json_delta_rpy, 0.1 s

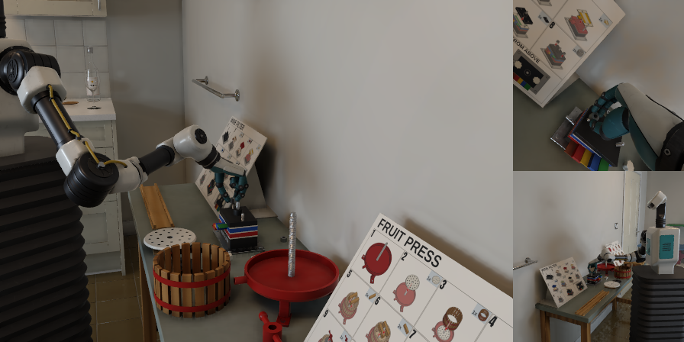R 447 -447 119, 11 -4 -99, 93 -34 12, 12, tips 15 32 124, 23 60 125, 6 58 125, -10 43 56, -22 41 51. Base. Camera -539 -1436 596, 71 65 -27, 68 -74 1

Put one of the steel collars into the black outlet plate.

{"arm": {"grip": 0.00}}
